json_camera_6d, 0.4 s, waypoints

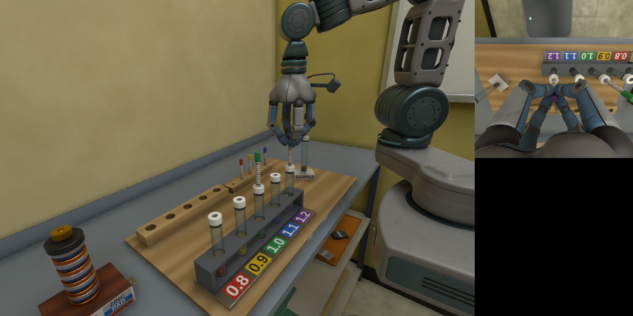R 136 -48 614, 4 93 36, -100 7 -6, 8, tips 0 -13 157, 14 0 157, 0 14 157, -13 0 157. Base. Camera 424, -6 -93 -36
{"arm": {"position": [0.136, -0.048, 0.614], "rotation": [0.081, 0.358, -0.930, -0.996, 0.068, -0.061], "gripper": 0.008, "thumb": [0.000, -0.013, 0.157], "index": [0.014, 0.000, 0.157], "middle": [0.000, 0.014, 0.157], "ring": [-0.013, 0.000, 0.157]}, "base": [0.000, 0.000, 0.000]}

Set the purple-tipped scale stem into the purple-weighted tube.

{"arm": {"position": [0.137, -0.048, 0.614], "rotation": [0.081, 0.357, -0.931, -0.996, 0.070, -0.060], "gripper": 0.018, "thumb": [0.000, -0.018, 0.157], "index": [0.019, 0.000, 0.157], "middle": [0.000, 0.019, 0.157], "ring": [-0.018, 0.000, 0.157]}, "base": [0.000, 0.000, 0.000]}
